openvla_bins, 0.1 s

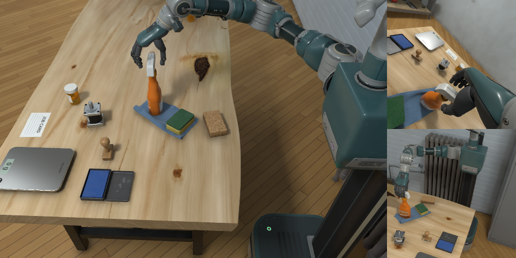R -143 -225 1095, 0 70 71, -99 11 -11, 58, tips 15 11 125, 21 83 126, 4 83 126, -13 84 122, -28 86 109. Camera 841, 0 -70 -71

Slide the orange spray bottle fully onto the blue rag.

128 128 128 128 128 128 154 128 128 128 128 127 128 128 127 128 128 127 128 128 127 128
